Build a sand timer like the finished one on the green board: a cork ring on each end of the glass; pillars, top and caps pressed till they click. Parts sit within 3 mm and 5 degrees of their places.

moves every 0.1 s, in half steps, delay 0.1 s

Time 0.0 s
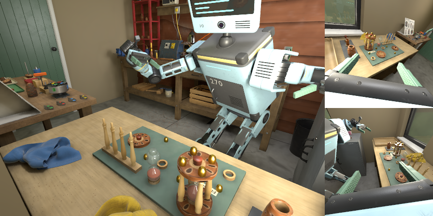C524 R488539465561534428431478431110e487570553 L614549367407532484482496598110e715550431

hold
R500494500 L500496500
R500482500e500482502 L500484500e497514493
R500466500e503464504 L502468500e494518489
R500454502e503452504 L502454500e493506485
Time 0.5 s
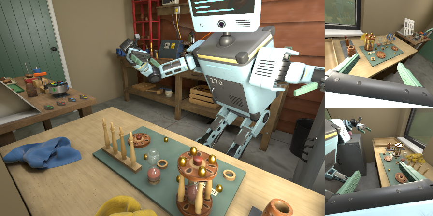C524 R488535465561534428431478431110e487566554 L614546367407532484482496598110e714552430

R502446502500500502500e502448500 L500446502500500500500e493496483
R502448500e502448500 L500448502e495490485
R500454500e504452501 L500456500498500500500e496486489
R500458500e505454503 L500458498e496486489
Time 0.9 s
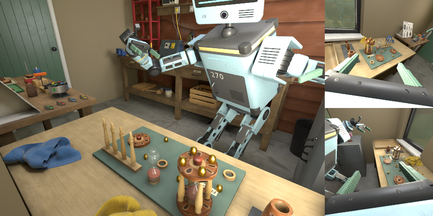C524 R488524465560535428431477431110e488554554 L615535367406532484482496598110e713550426

R500460500498500500500e507456503 L500460500e496486489
R500460500e507454503 L500460500e494486489
R500458500e507450503 L500458500e493486485
R500464500e509452502 L500462500e491488485
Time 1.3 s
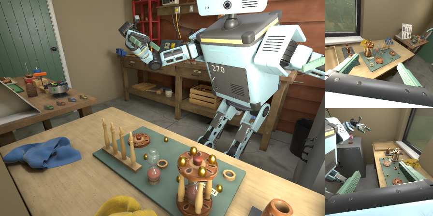C524 R488514465560534428432476431110e489544554 L615525367406531484482497598110e711547423

R498478498502500498500e513460506 L500474500502500500500e490492490
R498494498e511476504 L498490500502500498500e488504492
R498506498 Le491510494
hold
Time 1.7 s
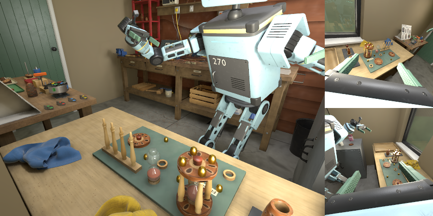C524 R488512465561534428431478431110e491538555 L614522367407533484482496598110e709547422

R500496500500500500500
hold
hold
L500500498 B503503504
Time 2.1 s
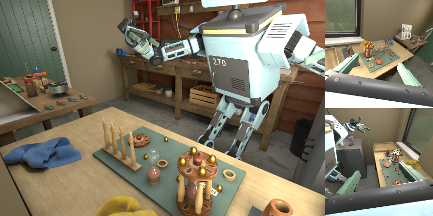C524 R488512465561534428431478431110e491539555 L614522367407533484482496598110e709548421

B508508514
B515516526
B522523537
B527529546
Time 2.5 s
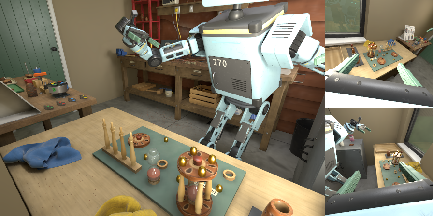C524 R490512448566534433436478426110e486538537 L623522359408532477475496597110e713548420

B530532552
B531534554
B531534554
B529532551
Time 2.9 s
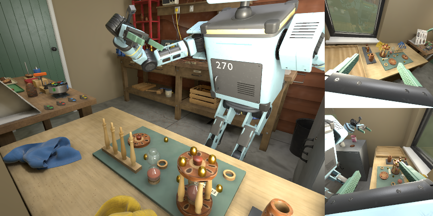C524 R498512408576534445449478417110e480538496 L644522342413533463460496591110e723548417

B525527544
B520521535
L499496506 B513514524
B506507511
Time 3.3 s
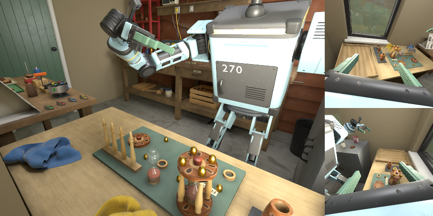C524 R508512382582534454459478412110e480538468 L660522333418533454450496586110e731548416

hold
hold
hold
hold
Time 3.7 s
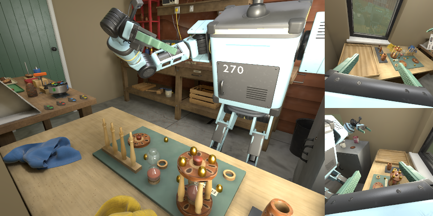C524 R508512382582534453459478412110e480538467 L660522334418532453450496586110e731547416

hold
hold
hold
R507514495506504501460
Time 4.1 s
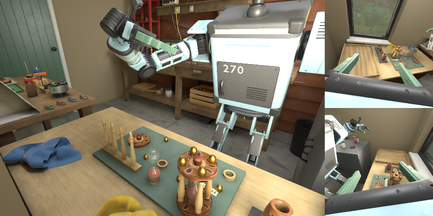C524 R508512382582534454459478412110e480538467 L660522333418532453450496586110e731547416

R517528484513508502460
R528544476521512504460
R533556471525516505465
R537564471527520505500
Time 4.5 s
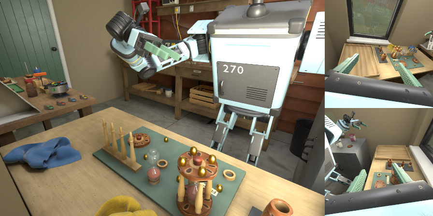C524 R514521377576543452452489413060e481540467 L661522333418532453450496586110e731547416

R539566472529522505500
R539566472528522507500
R538564472528522509500
R538564474528524509500
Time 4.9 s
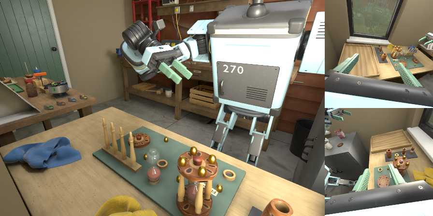C524 R522535371566557451438505422054e482541465 L660522333418532453450496586110e731547416

R538564476526524509500
R537564479524524510500
R537564481524526510500
R537564481522526510500
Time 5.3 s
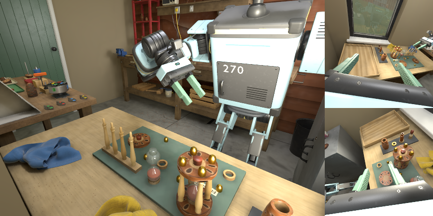C524 R531550366552571453424514437054e485542460 L660522333418532453450496586110e731547416

R537562481522526510500
R537562483521528512500
R537562483519530513500
R535564483519530513500
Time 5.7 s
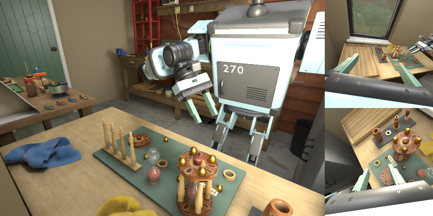C524 R539564362535582455411515457054e489543453 L660522333418532453450496586110e731547416

R536564485519530513500
R536564485516530511500
R538564485512530512500
R538566487513532514500
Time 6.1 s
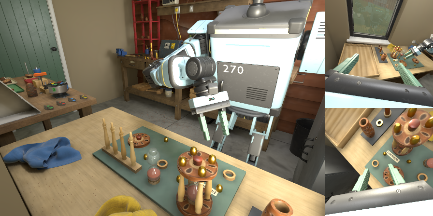C524 R547578359518590460403510479054e497546444 L660522333418533453450496586110e731547416

R538568487511532514500
R537572489509532513500
R533574492506528511500
R521562494503518506500
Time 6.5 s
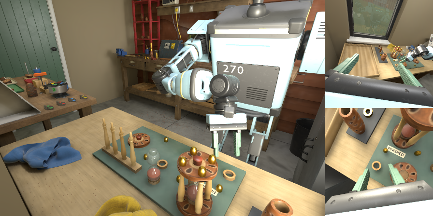C524 R555594356500593464400501503054e508551437 L661522333418533453450496586110e731547416

R509544496
R504522499
R500506500
hold
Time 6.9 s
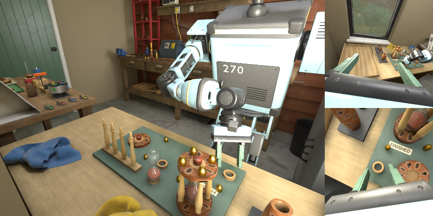C524 R556600356498594465400500506054e511554436 L661522333418532453450496586110e731547416

R500500500
hold
R503508495500500502500
R504518491
R505522493
R503524495502498500500
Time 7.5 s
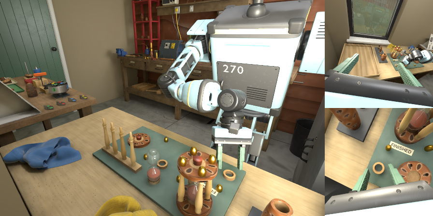C524 R557602354497594465400499506054e513555436 L661522333418532453450496586110e731547416

R502522498
R500518500500500500500
R500510500
R500504500
